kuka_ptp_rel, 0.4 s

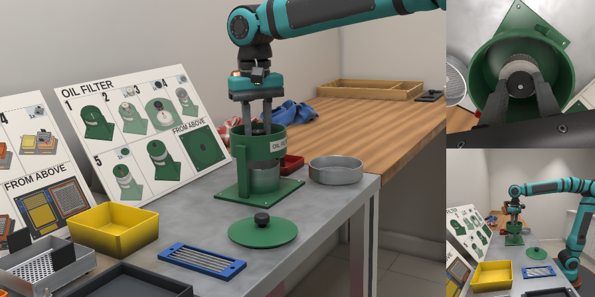R joints 5 -11 110 0 81 36, 541 -46 141, 0 0 -100, 66 75 0, 32. Camera -23 837 401, 58 -77 -27, -81 -58 -6

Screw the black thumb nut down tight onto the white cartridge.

GRIP(54.1)
